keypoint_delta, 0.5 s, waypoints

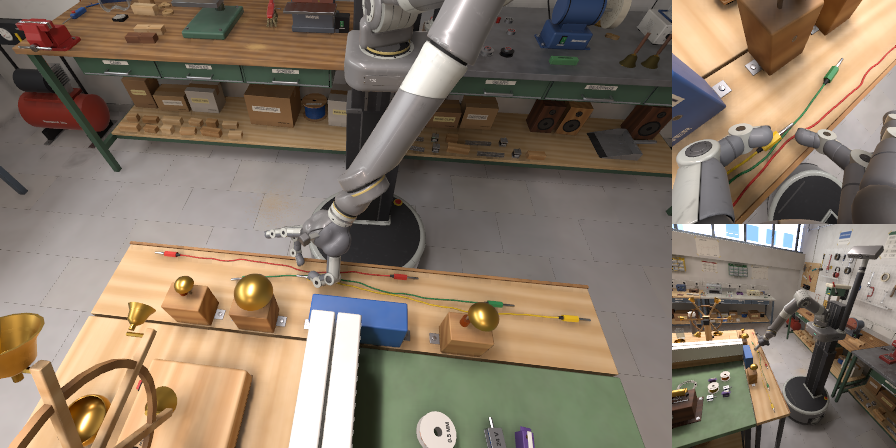R -84 716 398, -48 83 -27, -63 -12 77, 26, tips 0 -26 158, 30 124 157, 0 24 160, -30 125 157. Base. Camera 760, -1 80 60, 100 1 0

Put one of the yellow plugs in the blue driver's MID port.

R534500471460499552507503572t500500499i500499500m500499500r500500500 B500500500
